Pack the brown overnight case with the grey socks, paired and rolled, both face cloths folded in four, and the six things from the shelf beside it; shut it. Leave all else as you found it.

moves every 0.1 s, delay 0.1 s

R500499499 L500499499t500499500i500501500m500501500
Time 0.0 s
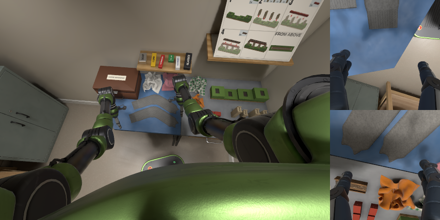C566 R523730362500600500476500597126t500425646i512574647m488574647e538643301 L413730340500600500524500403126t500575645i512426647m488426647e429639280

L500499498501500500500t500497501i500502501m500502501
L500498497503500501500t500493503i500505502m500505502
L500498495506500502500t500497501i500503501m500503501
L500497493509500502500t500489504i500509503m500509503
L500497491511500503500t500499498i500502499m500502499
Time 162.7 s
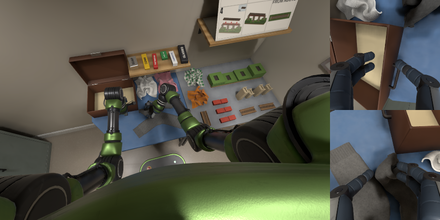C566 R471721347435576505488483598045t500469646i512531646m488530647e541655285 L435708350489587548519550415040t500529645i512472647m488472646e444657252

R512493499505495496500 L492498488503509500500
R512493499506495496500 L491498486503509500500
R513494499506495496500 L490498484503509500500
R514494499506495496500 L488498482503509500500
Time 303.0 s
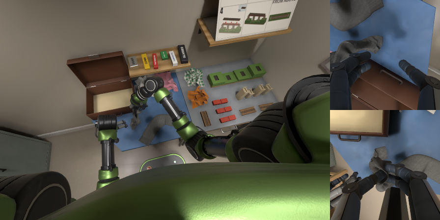C566 R462686337480598502592518536000t500494642i512508644m488507644e540657277 L432707311517593534418533452054t500536645i512465646m488465647e447657215

R504459503499506505500
R506459503499505505500
R509459504499505505500
R511460505499505504500
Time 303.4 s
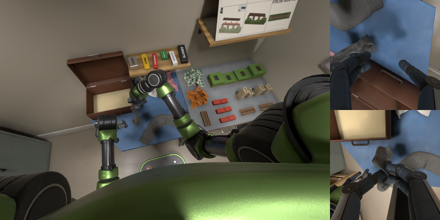C566 R462672339474596502593525528000t500494642i512507644m488507644e540657278 L432707311517593534418533452054t500536645i512465646m488465647e447657215

R513460506499505504500
R514460506499506504500
R516460507499506504500
R518460507499506504500
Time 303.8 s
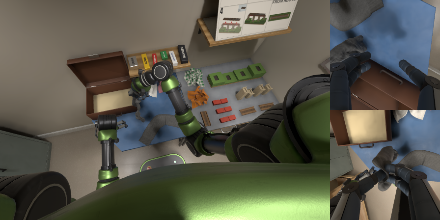C566 R466659341469595503593530521000t500494642i512507644m488507644e539656281 L432707311517593534418533452054t500536645i512465646m488465647e447657215

R520460508499505504500
R522461508499505504500
R522463508499505504500
R522466508500505504500
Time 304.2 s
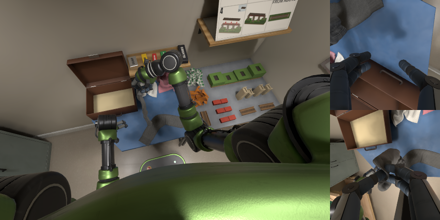C566 R472645344465593504593535515000t500494642i512507644m488506644e539655286 L432707311517593534418533452054t500536645i512465646m488465647e447657215

R519471507500504503500
R515478505500503502500
R509486503
hold
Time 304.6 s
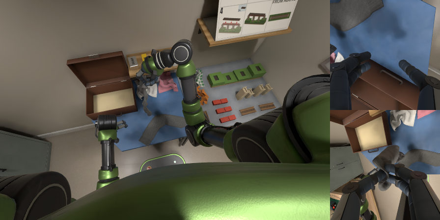C566 R479635347461592506592538510000t500494642i512507644m488506644e539653291 L432706311517593534418533452054t500536645i512465646m488465647e447657215

hold
hold
hold
hold
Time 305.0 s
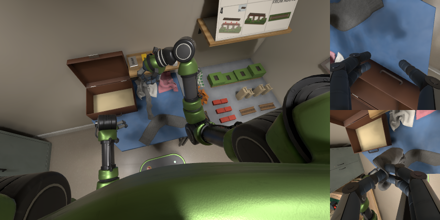C566 R480633347461592506592538510000t500494642i512507644m488506644e539653292 L432707311517593534418533452054t500536645i512465646m488465647e447657215

hold
hold
hold
hold
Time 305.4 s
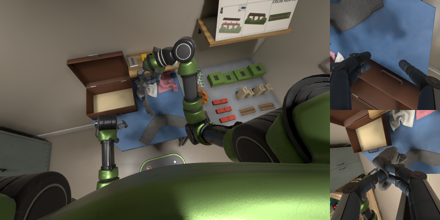C566 R480633347461592506592538510000t500494642i512507644m488506644e539653292 L432707311517593534418533452054t500536645i512465646m488465647e447657215

hold
hold
hold
hold
